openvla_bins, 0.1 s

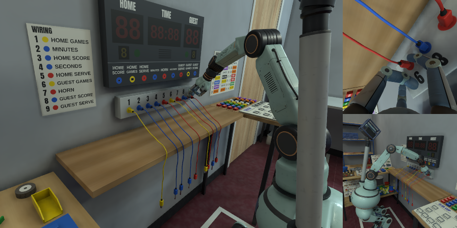R 140 -106 1211, -44 68 58, -63 -70 33, 47, tips 0 28 102, 24 13 147, -29 27 148. Base. Camera 1262, 5 -95 -32

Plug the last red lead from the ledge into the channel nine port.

129 129 127 126 131 127 75 128 128 128 128 128 128 130 124 127 128 128 128
